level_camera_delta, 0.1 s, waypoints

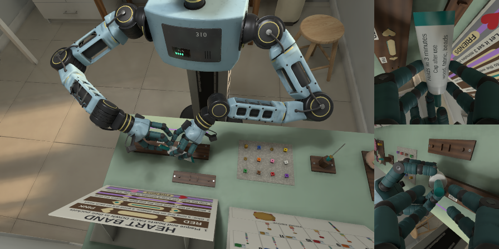R -157 728 366, 70 71 -11, -72 70 -4, 31, tips 18 -23 131, 19 24 131, -19 23 131, -19 -23 131. L -118 759 343, -69 61 -39, 20 -35 -91, 31, tips 19 23 131, 19 -24 132, -19 -20 131, -19 21 131. Base. Camera 862, -9 86 50, 99 10 0

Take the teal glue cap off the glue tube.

R508492496553555492500i500500500m500500500r500500499 L499499500500500499485t500491497i500516495m500510497r500486495 B501500499
